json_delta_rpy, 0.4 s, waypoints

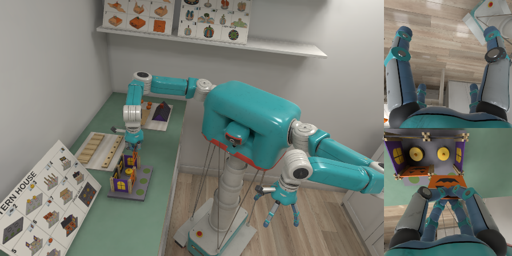R 473 -311 194, -10 -11 -99, -99 15 8, 1, tips 0 -8 122, 7 0 122, 0 7 123, -6 0 123. L 385 327 265, 0 0 -100, 0 -100 0, 126, tips 0 73 123, 73 0 123, 0 -73 123, -73 0 123. Base. Camera 996 384 934, -66 -48 -58, -64 76 10

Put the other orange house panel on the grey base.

{"right": {"position": {"x": -0.2, "y": 0.9, "z": -10.5}, "rotation": {"roll": 1.4, "pitch": 2.4, "yaw": 0.0}, "grip": 0.00, "thumb": {"thumb_x": 0.0, "thumb_y": 10.0, "thumb_z": -6.0}, "index": {"index_x": -17.0, "index_y": 0.0, "index_z": -11.0}, "middle": {"middle_x": 0.0, "middle_y": -18.5, "middle_z": -12.7}, "ring": {"ring_x": 19.5, "ring_y": 0.0, "ring_z": -13.6}}, "left": {"position": {"x": 0.2, "y": 0.0, "z": -0.1}}, "base": {"forward": 0.0, "left": -0.1, "turn_left": 0.0}}
